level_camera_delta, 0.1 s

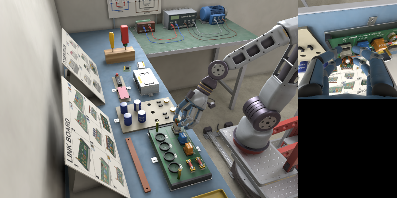R 135 645 664, -52 78 -34, 30 -20 -93, 24, tips 18 -20 147, 18 20 147, -18 22 147, -18 -22 147. Base. Camera 715, 0 62 79, 100 0 0

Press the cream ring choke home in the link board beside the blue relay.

R500508499499498497501t500499500i500500500m500486496r500514496
